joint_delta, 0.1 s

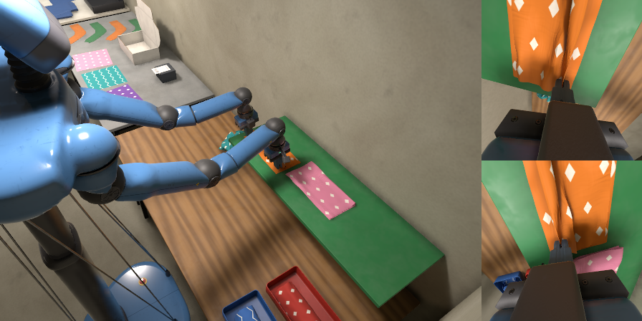R joints -9 52 49 -1 -91 -81, 741 -119 323, 18 0 -98, 98 -1 18, 2. L joints -10 53 47 -2 -90 -81, 743 106 322, 18 0 -98, -98 1 -18, 2. Torso joints 845. Base. Camera 73 -854 1348, 38 58 -72, 85 -53 2

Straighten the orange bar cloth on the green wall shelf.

R499488523500489500512 L499485530500484501512 B500500500
